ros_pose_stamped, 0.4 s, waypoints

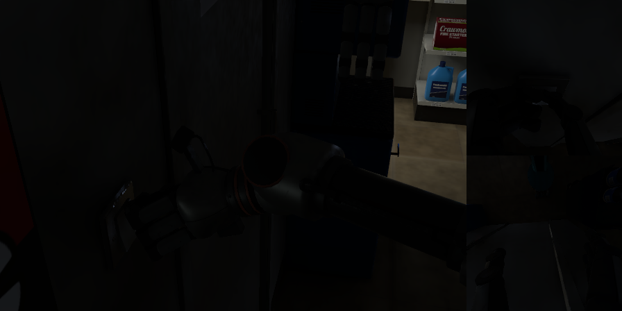R 482 16 1655, 0 0 -100, 0 100 0, 126, tips 0 -75 145, 23 74 147, 0 74 147, -23 74 147. L 737 322 1537, 91 -7 -40, -7 -100 0, 0, tips 0 0 144, 23 -11 108, 0 -11 108, -23 -11 108. Camera 476 839 1961, 21 -83 -52, -97 -24 -2
right_pose: {position: {x: 0.4820, y: 0.0163, z: 1.6552}, orientation: {x: 0.000, y: 1.000, z: 0.000, w: 0.001}}
right_gripper: {position: 0.1261}
right_thumb: {thumb_x: 0.0000, thumb_y: -0.0753, thumb_z: 0.1451}
right_index: {index_x: 0.0230, index_y: 0.0736, index_z: 0.1467}
right_middle: {middle_x: 0.0000, middle_y: 0.0736, middle_z: 0.1467}
right_ring: {ring_x: -0.0230, ring_y: 0.0736, ring_z: 0.1467}
left_pose: {position: {x: 0.7374, y: 0.3216, z: 1.5370}, orientation: {x: 0.837, y: -0.030, z: 0.547, w: 0.019}}
left_gripper: {position: 0.0000}
left_thumb: {thumb_x: 0.0000, thumb_y: 0.0000, thumb_z: 0.1444}
left_index: {index_x: 0.0230, index_y: -0.0106, index_z: 0.1079}
left_middle: {middle_x: 0.0000, middle_y: -0.0114, middle_z: 0.1083}
left_ring: {ring_x: -0.0230, ring_y: -0.0106, ring_z: 0.1079}

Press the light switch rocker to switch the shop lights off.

right_pose: {position: {x: 0.4838, y: 0.0166, z: 1.6547}, orientation: {x: 0.000, y: 1.000, z: 0.000, w: 0.000}}
left_pose: {position: {x: 0.7436, y: 0.3227, z: 1.5351}, orientation: {x: 0.841, y: -0.029, z: 0.540, w: 0.019}}
left_thumb: {thumb_x: 0.0000, thumb_y: 0.0006, thumb_z: 0.1448}
left_index: {index_x: 0.0230, index_y: -0.0107, index_z: 0.1078}
left_middle: {middle_x: 0.0000, middle_y: -0.0119, middle_z: 0.1087}
left_ring: {ring_x: -0.0230, ring_y: -0.0107, ring_z: 0.1078}
